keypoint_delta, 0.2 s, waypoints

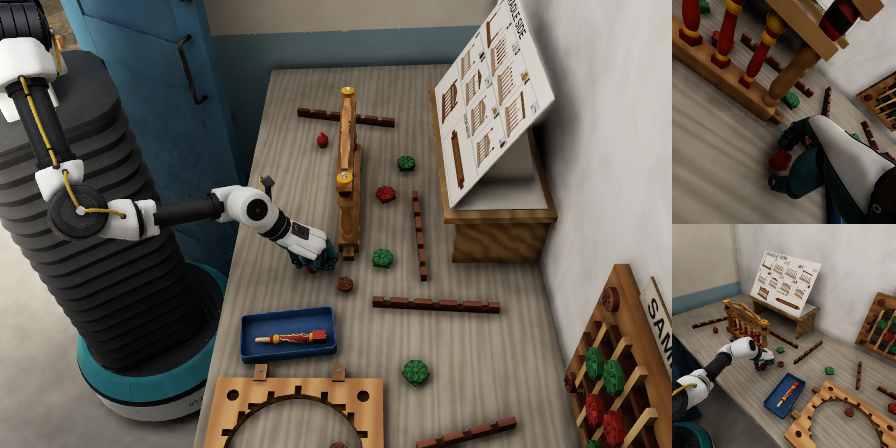R -116 1001 818, 0 100 0, 100 0 -4, 44, tips 15 17 125, 24 76 125, 6 76 125, -10 40 66, -22 39 59. Base. Camera 1024, -5 73 68, 100 6 0

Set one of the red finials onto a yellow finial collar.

R500500500513500500487500501t500505499i500499500m500498500r500500499l500500500 B500500500
